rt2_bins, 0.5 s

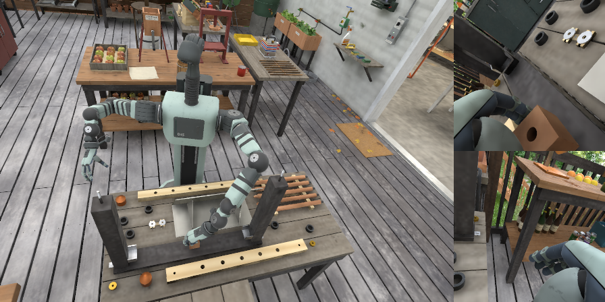R 298 -400 866, 21 45 -87, 91 -42 0, 81, tips 13 -10 103, 18 89 104, 3 90 105, -11 90 102. L 541 79 730, 0 1 -100, -25 97 1, 40, tips 13 -11 105, 20 -64 105, 5 -64 105, -9 -36 47. Base. Camera 1070 69 1814, -73 11 -68, 1 99 15

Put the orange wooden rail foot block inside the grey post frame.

0 128 128 128 128 128 128 0 128 128 128 128 128 128 128 128 128 128 128 128 128 128 120 128 129 128 174 127 137 132 128 124 129 128 124 130 128 128 128 128 128 128
